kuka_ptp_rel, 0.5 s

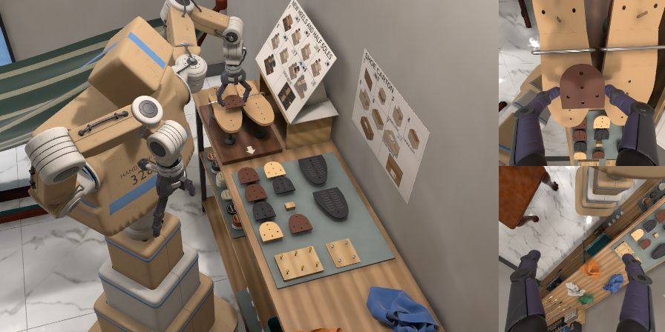R joints 155 19 -109 110 -72 58 90, 279 -157 500, 0 0 -100, 0 100 0, 126, tips 0 -74 146, 0 74 147. L joints 76 138 -104 113 -64 1 -67, -22 601 179, 1 -1 -100, 66 75 0, 67, tips 0 43 146, 0 -41 146. Torso joints 595. Base. Camera 897 -883 1619, -35 61 -72, 86 51 1

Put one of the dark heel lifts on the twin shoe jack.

R: PTP_REL {A1 -0.08, A2 0.04, A3 0.03, A4 0.09, A5 0.06, A6 -0.09, A7 0.10}
L: PTP_REL {A1 -1.50, A2 2.74, A3 -7.94, A4 -22.64, A5 6.18, A6 11.21, A7 -23.14}
L: GRIP(52.5)
